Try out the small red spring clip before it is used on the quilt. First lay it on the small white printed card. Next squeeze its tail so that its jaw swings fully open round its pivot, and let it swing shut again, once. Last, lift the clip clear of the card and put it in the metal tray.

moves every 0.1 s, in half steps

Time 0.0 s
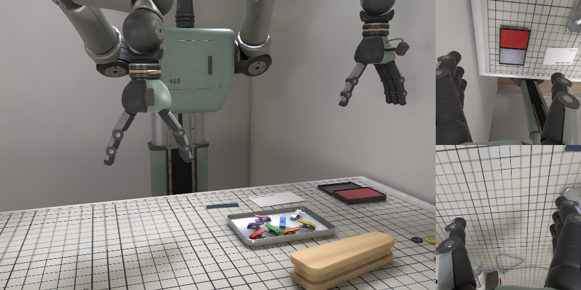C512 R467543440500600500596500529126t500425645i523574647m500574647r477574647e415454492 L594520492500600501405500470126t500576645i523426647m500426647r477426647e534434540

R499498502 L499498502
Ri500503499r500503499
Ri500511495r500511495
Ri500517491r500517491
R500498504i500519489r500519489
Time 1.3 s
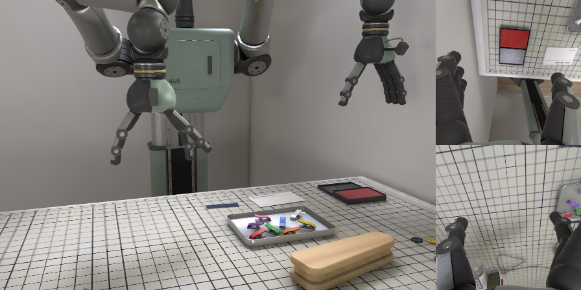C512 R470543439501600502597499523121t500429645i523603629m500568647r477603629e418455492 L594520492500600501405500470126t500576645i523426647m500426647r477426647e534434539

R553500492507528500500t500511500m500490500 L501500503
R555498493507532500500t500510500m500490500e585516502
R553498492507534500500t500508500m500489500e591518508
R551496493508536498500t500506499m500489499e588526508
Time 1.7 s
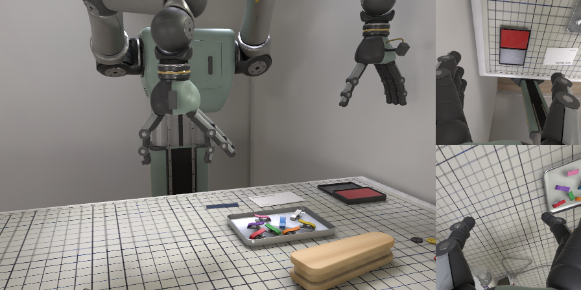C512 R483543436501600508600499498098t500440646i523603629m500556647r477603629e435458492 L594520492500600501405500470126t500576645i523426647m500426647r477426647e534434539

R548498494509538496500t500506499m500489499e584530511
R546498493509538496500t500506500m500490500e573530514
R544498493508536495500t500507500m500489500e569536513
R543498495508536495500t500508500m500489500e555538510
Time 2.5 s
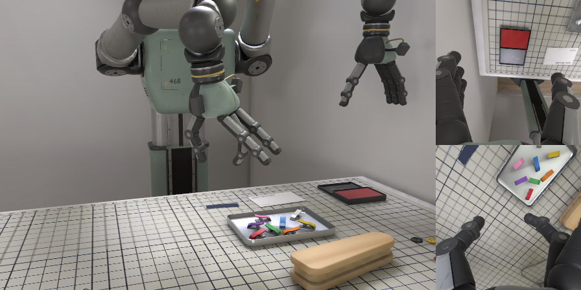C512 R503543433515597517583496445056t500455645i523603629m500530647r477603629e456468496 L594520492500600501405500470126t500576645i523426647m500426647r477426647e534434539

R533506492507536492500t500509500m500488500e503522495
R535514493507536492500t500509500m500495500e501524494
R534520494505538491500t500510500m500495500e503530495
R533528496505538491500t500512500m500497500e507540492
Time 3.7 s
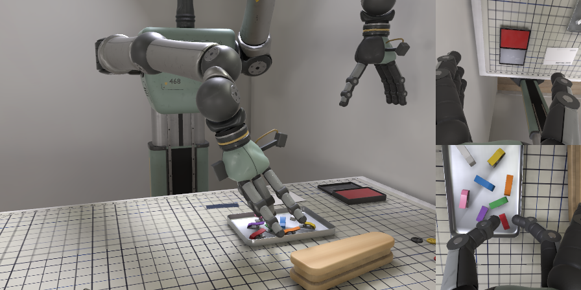C512 R522570428537593509537494407011t500481644i523598633m500509643r477598633e460491494 L594520492500600501405500470126t500576645i523426647m500426647r477426647e534434540

R498508503t500500501i500503498r500503498
Ri500504496r500504496
Rm500505501
hold
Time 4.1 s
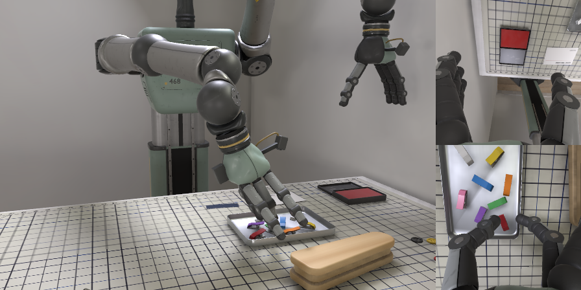C512 R522571428537593509537494407022t500479645i523601630m500519647r477601630e461493495 L594520492500600501405500470126t500576645i523426647m500426647r477426647e534434540

hold
R496498507
R492500509
R491502511
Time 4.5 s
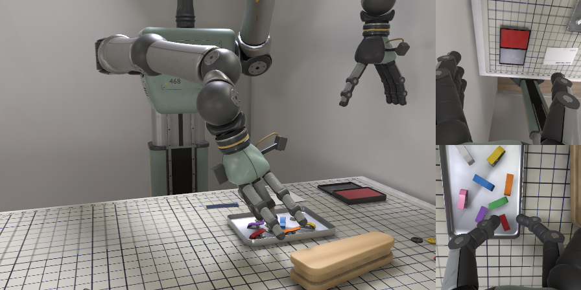C512 R522571428537593509537494407022t500479645i523602629m500519646r477602629e460492494 L594520492500600501405500470126t500576645i523426647m500426647r477426647e534434540

R491504511
R490506513
R491506511
R490508508
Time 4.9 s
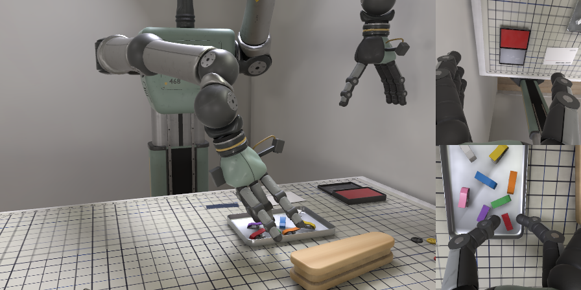C512 R521572429537593508537494407022t500479645i523602629m500519646r477602629e459492493 L594520492500600501405500470126t500576645i523426647m500426647r477426647e534434540

R492508509
R493508508
R494510506
R496510507
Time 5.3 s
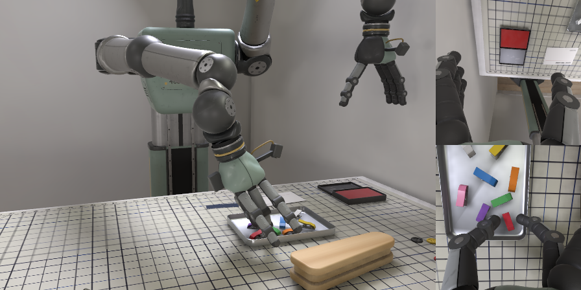C512 R520575430537593509537494407022t500479645i523602629m500519646r477602629e458493493 L594520492500600501405500470126t500576645i523426647m500426647r477426647e534434540

R496508507
R494506506
R495506504
R493508503
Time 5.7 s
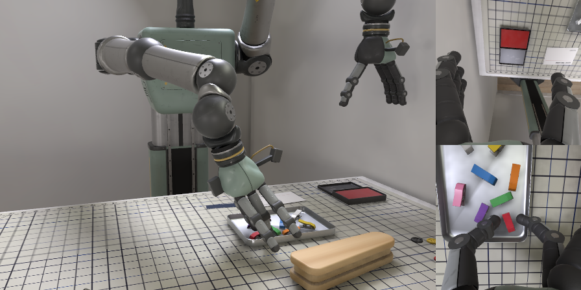C512 R520577429537593509537494407022t500479645i523602629m500519646r477602629e458495493 L594520492500600501405500470126t500576645i523426647m500426647r477426647e534434540

R492508505
R496498507
hold
R497498505
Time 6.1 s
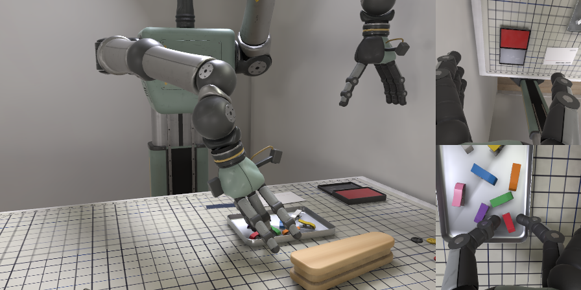C512 R520577430537593509537494407022t500479645i523602629m500519646r477602629e458495493 L594520492500600501405500470126t500576645i523426647m500426647r477426647e534434540

hold
hold
hold
Rt500501500
Rt500504500m500497500
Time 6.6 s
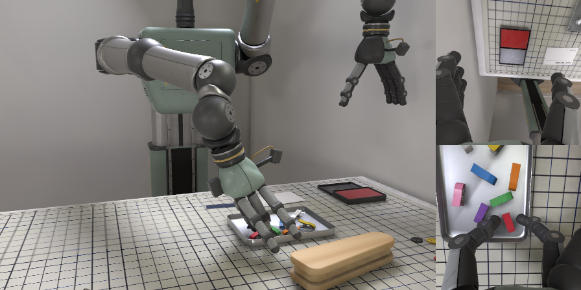C512 R520577429537593509537494407022t500479645i523602629m500519646r477602629e458495493 L594520492500600501405500470126t500576645i523426647m500426647r477426647e534434540

R496500507t500505500m500496500
Rt500505500m500496500
Rt500505500m500495500
Rt500505500m500496500
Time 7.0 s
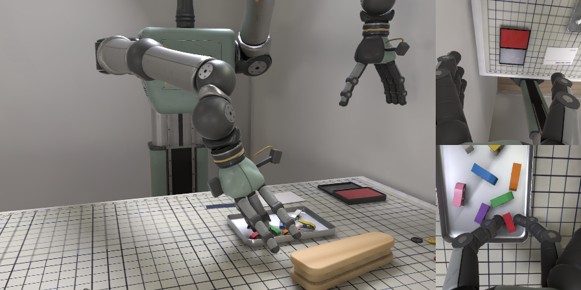C512 R520577430537593509537494407012t500484645i523602629m500514646r477602629e458495493 L594520492500600501405500470126t500576645i523426647m500426647r477426647e534434540

R497500505t500505500m500495500
Rt500505500m500495500
Rt500502499i500500501m500496498r500500501
Rt500505498i500497503m500491496r500497503
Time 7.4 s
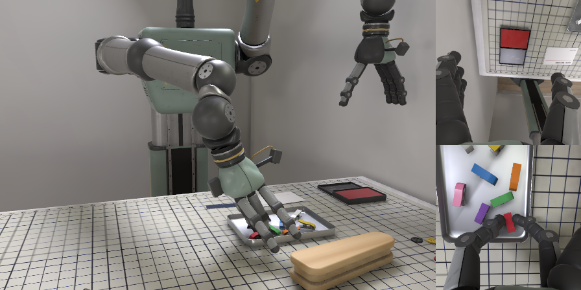C512 R520577430537593509537494407008t500487645i523603629m500513647r477603629e458495493 L594520492500600501405500470126t500576645i523426647m500426647r477426647e534434539

Rt500507496i500494505m500487494r500494505
R495498504i500494505m500489495r500494505
R495486504t500507497i500494505m500489496r500494505
R495472509t500504499i500494505m500494498r500494505
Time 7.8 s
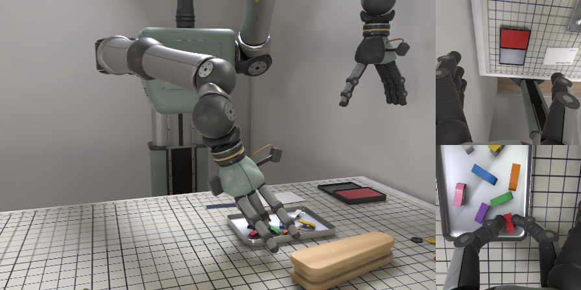C512 R520576429537593509537494407007t500487644i523596635m500512646r477596635e458495493 L594520492500600501405500470126t500576645i523426647m500426647r477426647e534434539

R495456520t500503499i500493505m500496499r500493505
R493448535500496500500i500496503r500496503
R490462559502484501500i500499501r500499501e434466474
R490480583502474501500i500499500r500499500e425478474 Le507504497
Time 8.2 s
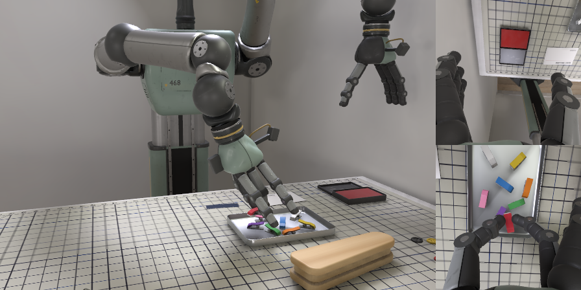C512 R519568438536593511544494411008t500487645i523592638m500512647r477592638e447487488 L594520492500600501405500470126t500576645i523426647m500426647r477426647e534435540

R490494592502474501500i500501499r500501499
R493496594501476498500i500502498m500495498r500502498
R493506594502478501500i500499500r500499500
R495500590502478501500i500498501r500498501
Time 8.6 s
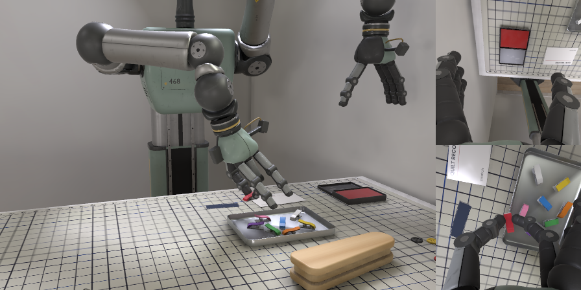C512 R518567458534593517559493420008t500487645i523591638m500512646r477591638e432486485 L594520492500600501405500470126t500576645i523426647m500426647r477426647e534434539

R497504591502474501500i500498501r500498501
R495510586500470500500e489500498
R496520572500468500500
R497528552503470499500
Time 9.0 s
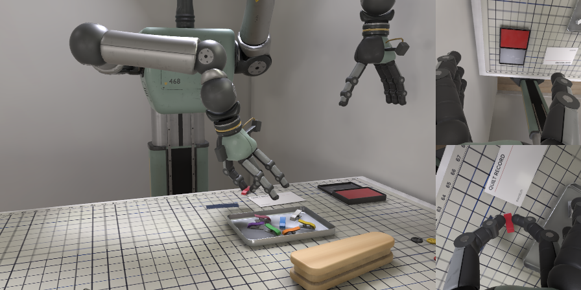C512 R518570475529593524576493435008t500487645i523590638m500512646r477590638e429487484 L594520492500600501405500470126t500576645i523426647m500426647r477426647e534434540

R499532530503482499500
R497528512
R497516505
R498504503500500500500
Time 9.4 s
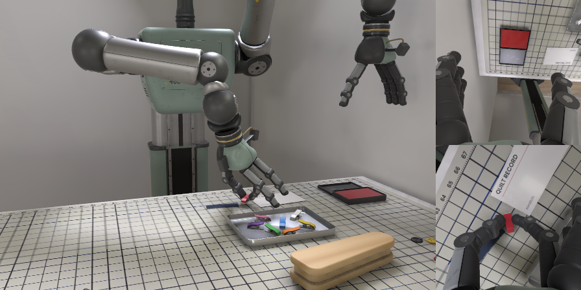C512 R518575478528592526579494439008t500487645i523590638m500512646r477590638e430490484 L594520492500600501405500470126t500576645i523426647m500426647r477426647e534434539

hold
hold
hold
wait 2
R498496503
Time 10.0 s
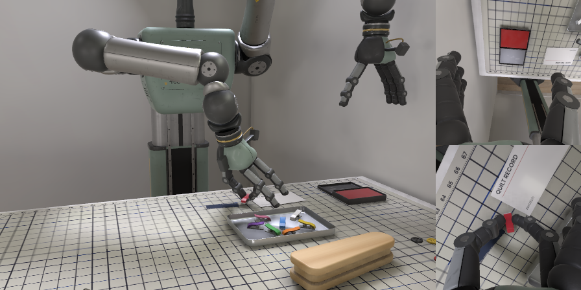C512 R518575478528592526579494439008t500487645i523590638m500512646r477590638e430490484 L594520492500600501405500470126t500576645i523426647m500426647r477426647e534434539

hold
hold
hold
R509498508
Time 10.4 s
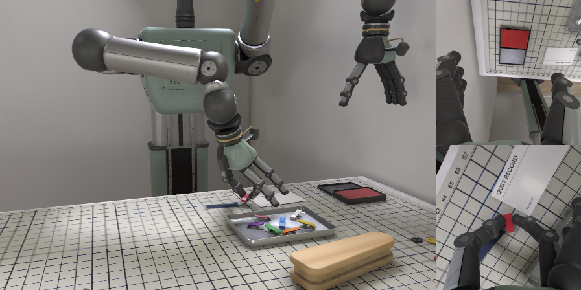C512 R518575478528592526579494439008t500487645i523590638m500512646r477590638e430490484 L594520492500600501405500470126t500576645i523426647m500426647r477426647e534434539

R521496515
R533496519
R539496524
R546498528
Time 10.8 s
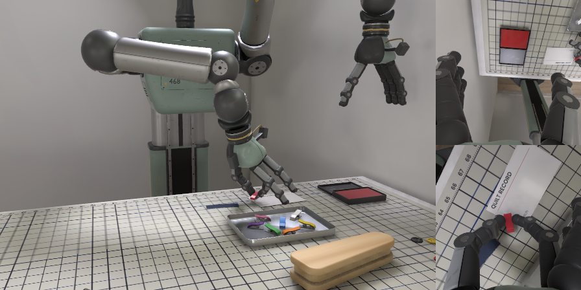C512 R525574482528592526579494439008t500487645i523590638m500512646r477590638e436491485 L594520492500600501405500470126t500576645i523426647m500426647r477426647e534434539

R547498526
R546500525
R538500523
R528500519e534496509
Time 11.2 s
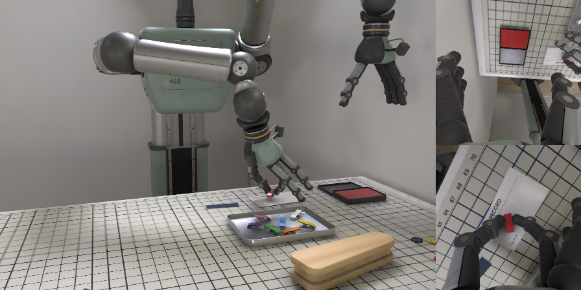C512 R535575487527592526579494439008t500487645i523590638m500512646r477590638e445492488 L594520492500600501405500470126t500576645i523426647m500426647r477426647e534434539

R520500514e527494509 Le507504497
R509500508e517500503
Re506504501 Le508508502
hold
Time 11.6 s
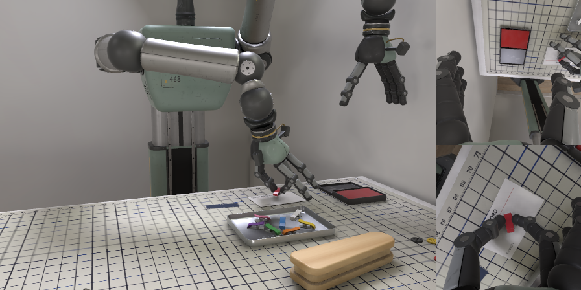C512 R538574488528592526579494439008t500487645i523590638m500512646r477590638e448490489 L594520492500600501405500470126t500576645i523426647m500426647r477426647e534434539

hold
hold
hold
hold
R496500502
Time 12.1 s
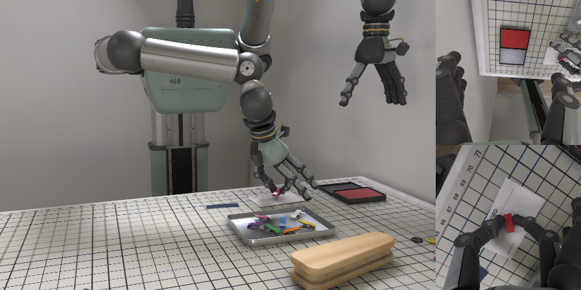C512 R538575488528592526579494439008t500487645i523590638m500512646r477590638e448491489 L594520492500600501405500470126t500576645i523426647m500426647r477426647e534434540

hold
hold
hold
R497500501
R497504501499500502500
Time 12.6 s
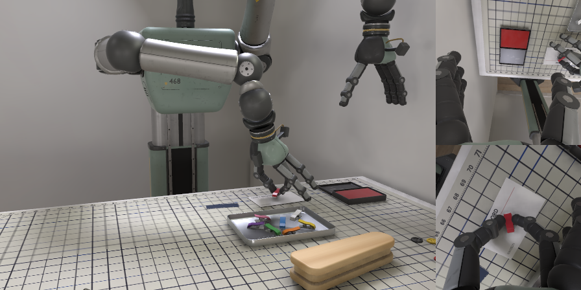C512 R538575488528592526579494439008t500487645i523590638m500512646r477590638e448491488 L594520492500600501405500470126t500576645i523426647m500426647r477426647e534434540

R499508502
R499508502
R496508502
R496506502
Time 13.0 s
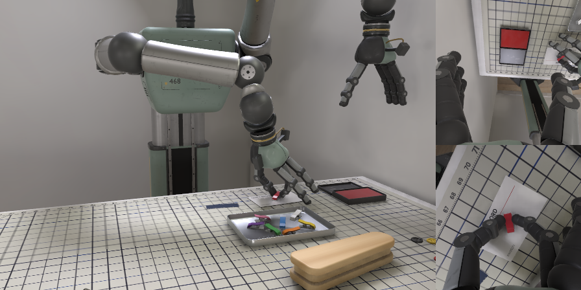C512 R538577488527593526579494439008t500487645i523590638m500512646r477590638e448492489 L594520492500600501405500470126t500576645i523426647m500426647r477426647e534434540

R496498502
hold
R499498502
hold
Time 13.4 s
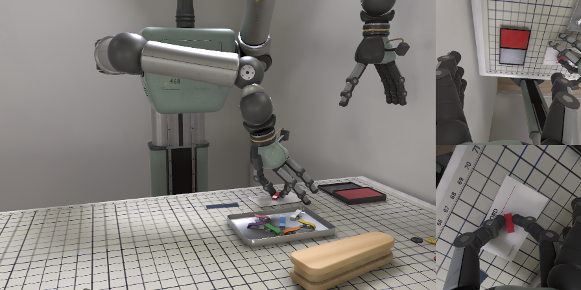C512 R538577488527593526579494439008t500487645i523590638m500513646r477590638e448492489 L594520492500600501405500470126t500576645i523426647m500426647r477426647e534434540

hold
hold
Rt500502499
Rt500501500m500497499
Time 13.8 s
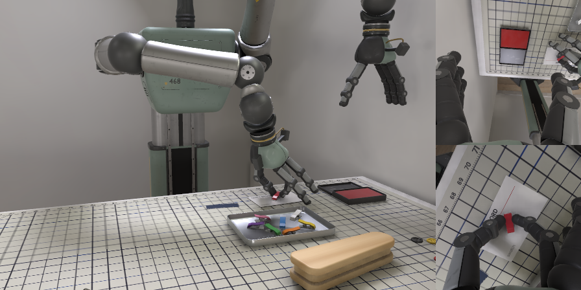C512 R538577488527593526579494439008t500487645i523590638m500513646r477590638e448492489 L594520492500600501405500470126t500576645i523426647m500426647r477426647e534434540

Rt500501500m500501500
Rt500499500
Rm500501500
Rt500498500m500501500
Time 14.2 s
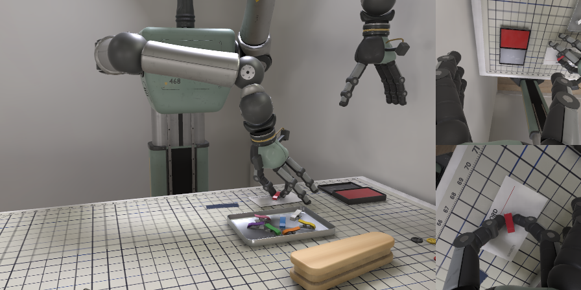C512 R538577488527593526579494439010t500486645i523590638m500514647r477590638e448492489 L594520492500600501405500470126t500576645i523426647m500426647r477426647e534434540

Rt500498500m500502500
Rt500496500m500503500
Rt500496500
Rt500496500
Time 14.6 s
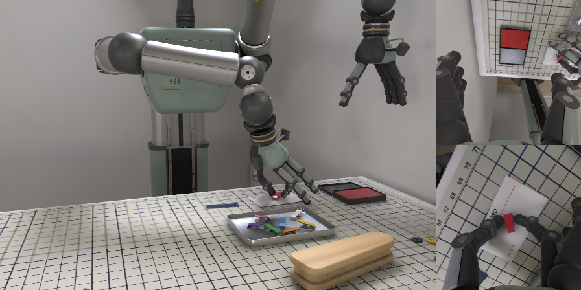C512 R538577488527593526579494439015t500483645i523590638m500516647r477590638e448492489 L594520492500600501405500470126t500576645i523426647m500426647r477426647e534434540

Rt500498500m500499500
R498490503t500494500i500503498m500503500r500503498
R498474503t500490500i500507495m500506500r500507495
R497468501497484501500t500493500i500509494m500507500r500509494
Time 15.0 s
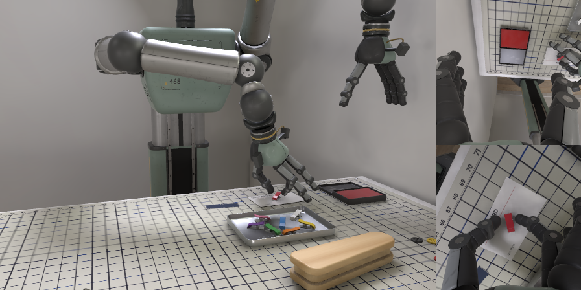C512 R538575489527593526579494439023t500478645i523592637m500519647r477592637e448490489 L594520492500600501405500470126t500576645i523426647m500426647r477426647e534434540

R498476499495462504500i500508494r500508494
R502484501489440507500t500499500i500506495r500506495
R503486502484426507500
R502486501483416506500i500503498r500503498
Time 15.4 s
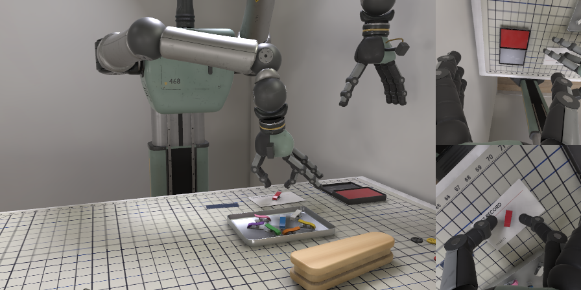C512 R538571488512596527597495477031t500474645i523601630m500524647r477601630e461482495 L594520492500600501405500470126t500576645i523426647m500426647r477426647e534434540

R500490500479408504500e582452565
R498494499477406500500e557456553
R495496497479406497500
R492498498481410493500
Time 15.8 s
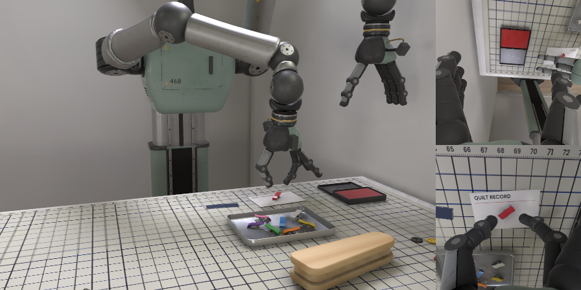C512 R538570487496599513588497547032t500474645i523603629m500524647r477603629e473472506 L594520492500600501405500470126t500576645i523426647m500426647r477426647e534434540

R491500495484418492500e493482500
R492502493486430492500e484498488
R492502493491444492500e480496486
R494500494494464494500e486494492
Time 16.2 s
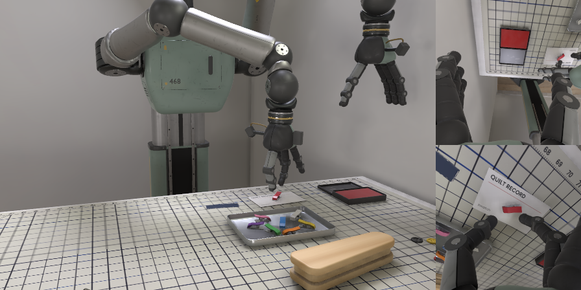C512 R537571485499600501552500586032t500474645i523603629m500524647r477603629e470469504 L594520492500600501405500470126t500576645i523426647m500426647r477426647e534434540

R497498498498486496500
hold
R496498502500500500500
hold
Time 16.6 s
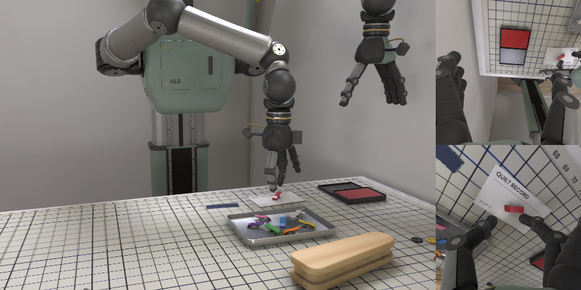C512 R537571485500600500546500589032t500474645i523603629m500524647r477603629e469468504 L594520492500600501405500470126t500576645i523426647m500426647r477426647e534434540

R493500503500504500500
R490504506500510500500
R490510506500510500500
R493514503
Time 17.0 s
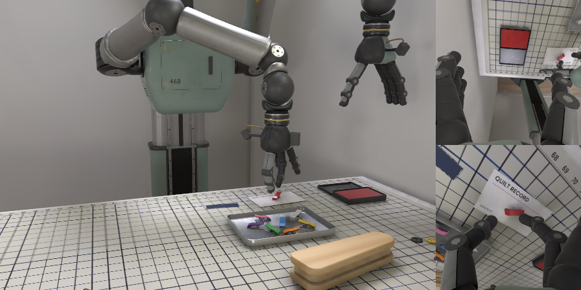C512 R535572486500600500550500586032t500474645i523603629m500524647r477603629e468469503 L594520492500600501405500470126t500576645i523426647m500426647r477426647e534434540

R497516501
R497516501
R497514501
R497512501
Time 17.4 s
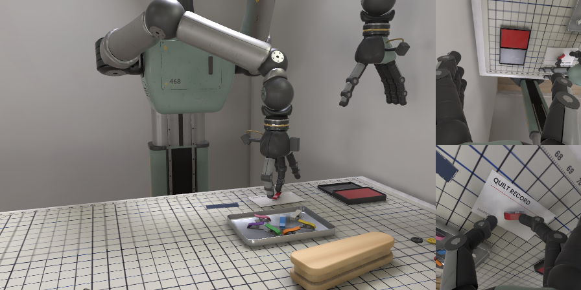C512 R536575486500600500551500586031t500474645i523603629m500523646r477603629e468471502 L594520492500600501405500470126t500576645i523426647m500426647r477426647e534434540

R496508500
R496504500499500502500
R496504500
R496506500
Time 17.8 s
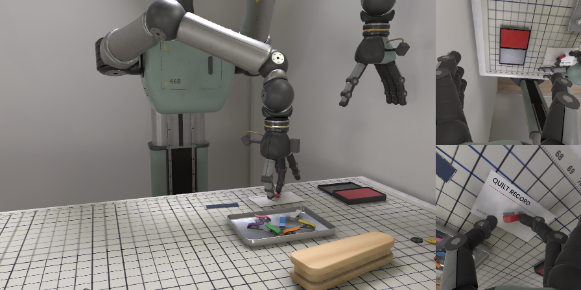C512 R536576486500600501551499586032t500474645i523603629m500524646r477603629e469471502 L594520492500600501405500470126t500576645i523426647m500426647r477426647e534434540

hold
R496506500m500500501
hold
R496506500
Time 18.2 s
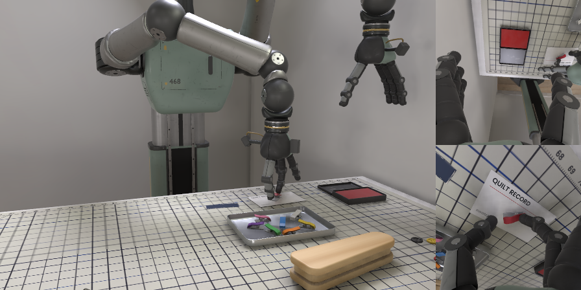C512 R536576486500600501551499586032t500474645i523603629m500524646r477603629e469472502 L594520492500600501405500470126t500576645i523426647m500426647r477426647e534434540

Rm500500502
hold
Rm500501502
hold
R497498501500500500500
hold
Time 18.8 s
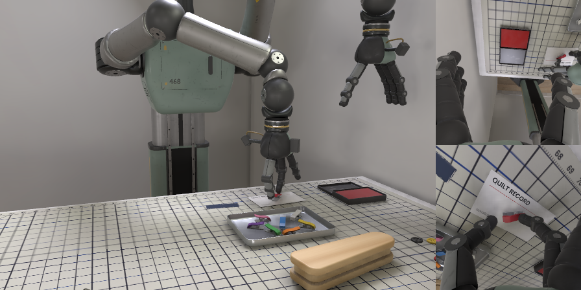C512 R536575486501600501551499586031t500474645i523603629m500523647r477603629e468471502 L594520492500600501405500470126t500576645i523426647m500426647r477426647e534434540

R496500500497500501500
R495500501m500502501
R495496501
R495492501
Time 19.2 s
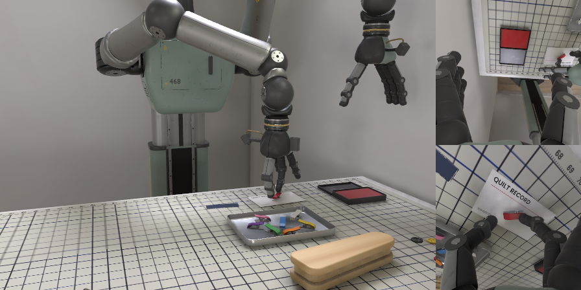C512 R536575485500600500551500586031t500474645i523603629m500523647r477603629e468471502 L594520492500600501405500470126t500576645i523426647m500426647r477426647e534434540

R496488502
R496486502
R498484503m500497499
R498486503501514503500t500504500m500495499
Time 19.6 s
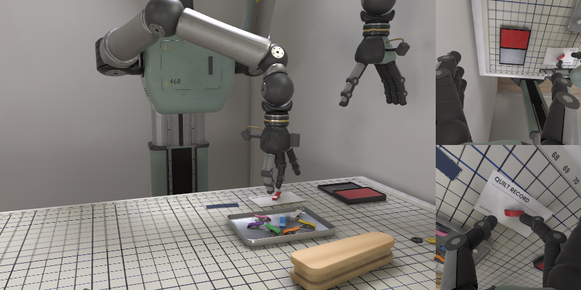C512 R535572486500600500552500586031t500474645i523603629m500524647r477603629e468469503 L594520492500600501405500470126t500576645i523426647m500426647r477426647e534434540

R500490504505536508500t500501500m500495498
R500494507509558508500t500505499i500498502m500491497r500498502
R501496505514572508500t500502500i500500499m500498500r500500499
R500496504516582508500i500500499m500499500r500500499
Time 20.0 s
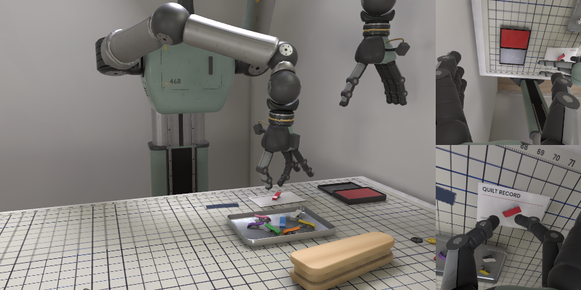C512 R536571486495599510584499554022t500478644i523601630m500517646r477601630e472474504 L594520492500600501405500470126t500576645i523426647m500426647r477426647e534434540

R497498505519586504500t500504499i500498502m500495499r500498502e500528493
R497498505521590501500t500499500i500502498m500501500r500502498
R495498504520588498500t500502499i500502498m500497499r500502498e458520465
R495502504519584495500t500500501i500504496m500504502r500504496
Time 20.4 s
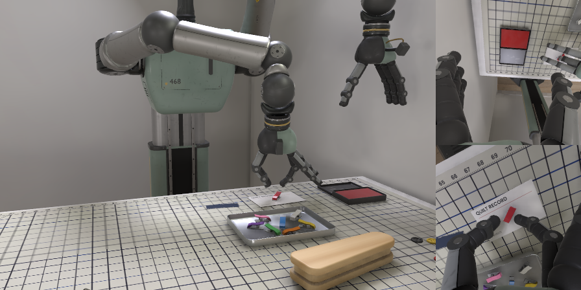C512 R537571487507597525599496489019t500479644i523599632m500516645r477599632e466479499 L594520492500600501405500470126t500576645i523426647m500426647r477426647e534434540

R494502506517576494500m500503501
R496502507514566492500i500504496r500504496e430534461
R499502506510552492500e437532465
R499502506506532494500
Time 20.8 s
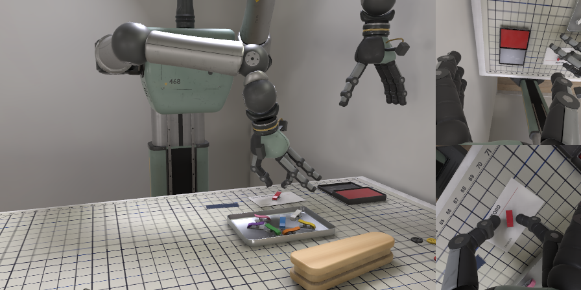C512 R537571488524593527584494446022t500479645i523599633m500519646r477599633e451486490 L594520492500600501405500470126t500576645i523426647m500426647r477426647e534434540

R498500503504514498500
hold
R499498502
hold
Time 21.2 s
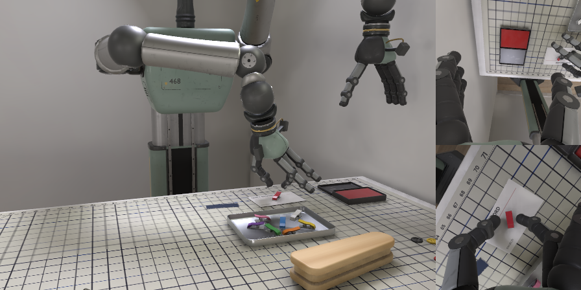C512 R537571488525593527582494443022t500479645i523599633m500519646r477599633e448488489 L594520492500600501405500470126t500576645i523426647m500426647r477426647e534434540

R499502502
R502508501
R502512501
R502516501501498498500
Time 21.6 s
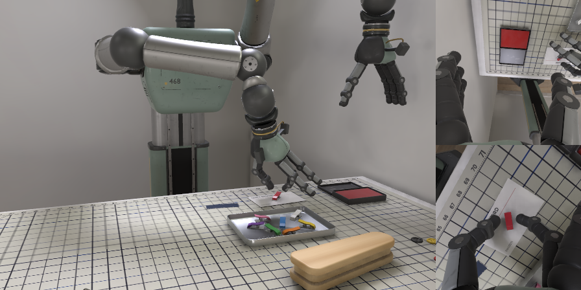C512 R538574488525593527582494443022t500479645i523599633m500519646r477599633e450489489 L594520492500600501405500470126t500576645i523426647m500426647r477426647e534434540

R500518500
R499516502t500501500
R497512501t500504500m500496500
R497508501t500505500m500495500
